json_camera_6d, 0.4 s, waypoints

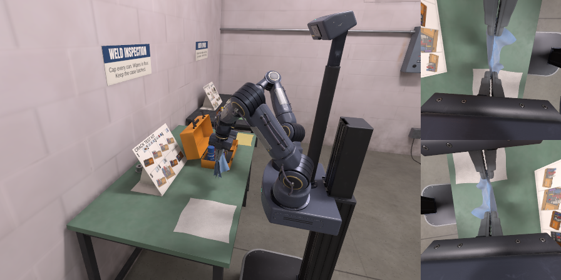R 63 55 1288, -26 96 7, -94 -27 19, 2. L 38 89 1208, -14 84 53, 94 28 -19, 3. Base. Camera 804, 2 -92 -40
{"right": {"position": [0.063, 0.055, 1.288], "rotation": [-0.205, 0.019, -0.978, -0.943, -0.273, 0.193], "gripper": 0.002}, "left": {"position": [0.038, 0.089, 1.208], "rotation": [0.309, -0.470, 0.827, 0.941, 0.279, -0.192], "gripper": 0.003}, "base": [0.000, 0.000, 0.000]}

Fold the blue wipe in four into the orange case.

{"right": {"position": [0.062, 0.045, 1.284], "rotation": [-0.125, 0.045, -0.991, -0.898, -0.431, 0.093], "gripper": 0.003}, "left": {"position": [0.039, 0.078, 1.204], "rotation": [0.312, -0.464, 0.829, 0.895, 0.436, -0.093], "gripper": 0.003}, "base": [0.000, 0.000, 0.000]}
